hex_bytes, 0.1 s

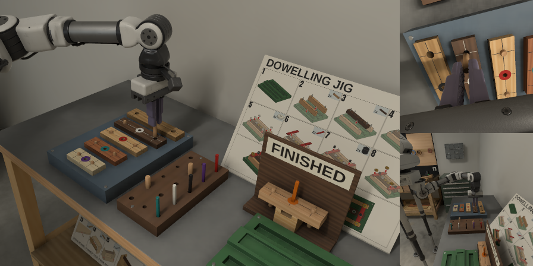R -87 492 822, -1 100 0, -63 0 -78, 8. Base. Camera 571, 3 54 84, 100 -5 0

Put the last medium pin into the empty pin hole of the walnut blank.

8007FF81A800800800FFF800800800
